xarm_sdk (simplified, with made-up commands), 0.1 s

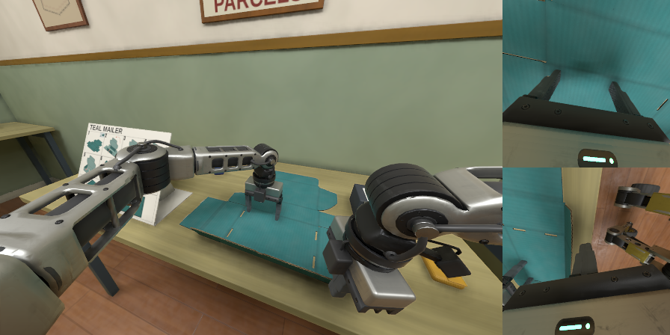R 328 -49 95, 8 9 -99, -94 -33 -10, 0. L 550 152 15, 2 0 -100, -4 -100 0, 91. Base. Camera 123 32 411, 83 32 -46, 36 -93 0
right.set_servo_cartesian([327.7, -49.3, 94.9, -174.0, 3.4, -70.4])
right.set_gripper_position(0)
left.set_servo_cartesian([550.0, 152.4, 14.8, 180.0, -0.9, -2.2])
left.set_gripper_position(702)
base.move(0.0, 0.0, 0.0)

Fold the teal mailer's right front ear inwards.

right.set_servo_cartesian([312.7, -72.6, 70.0, -176.5, 5.0, -63.0])
left.set_servo_cartesian([545.6, 154.3, -6.2, 180.0, 0.2, -2.7])
left.set_gripper_position(703)
base.move(-0.1, 0.0, 0.0)
